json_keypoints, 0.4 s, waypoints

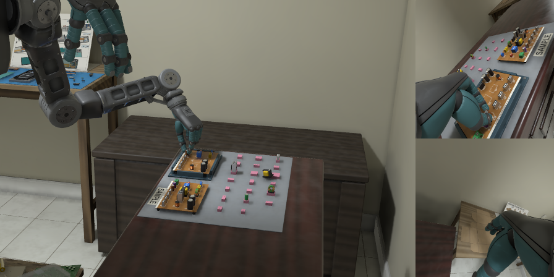R 632 -71 506, 0 0 -100, 100 0 0, 96, tips 15 -12 123, 21 106 124, 4 106 125, -13 107 122. L 183 672 40, 0 0 -100, -100 5 0, 0, tips 15 -36 124, 16 -56 125, 7 -44 63, -10 -42 56. Base. Camera 1262 -611 682, -58 74 -34, 78 62 2
{"right": {"points": [632.4, -71.2, 626.5, 574.4, -71.2, 506.5, 690.4, -71.1, 506.5], "thumb": [15.0, -12.0, 123.1], "index": [21.1, 105.6, 124.2], "middle": [4.0, 106.3, 125.3], "ring": [-12.5, 106.7, 121.6]}, "left": {"points": [183.3, 671.9, 159.6, 172.7, 672.2, 39.7, 192.7, 671.2, 39.6], "thumb": [15.0, -35.9, 123.9], "index": [16.0, -56.2, 125.5], "middle": [6.8, -44.4, 63.2], "ring": [-10.0, -42.5, 55.8]}, "base": [0.0, 0.0, 0.000]}

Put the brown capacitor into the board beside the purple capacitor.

{"right": {"points": [632.4, -71.1, 626.3, 574.4, -71.2, 506.3, 690.4, -71.1, 506.3], "thumb": [14.9, -12.0, 123.1]}, "left": {"points": [183.4, 671.9, 153.8, 173.5, 672.1, 33.8, 193.9, 671.0, 33.8], "thumb": [16.0, -43.3, 121.7], "index": [16.9, -49.1, 122.2], "middle": [6.8, -44.3, 63.0], "ring": [-10.0, -42.1, 56.5]}, "base": [-0.3, 0.6, 0.001]}
